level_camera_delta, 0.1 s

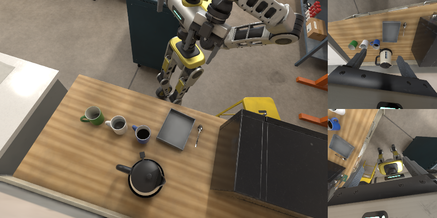R -5 424 688, 0 100 0, -47 0 88, 110. L 163 438 428, -18 96 -23, 79 0 -62, 86. Camera 912, 8 90 42, 100 -9 0

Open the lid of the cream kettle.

R500500500 L493512476492476517494
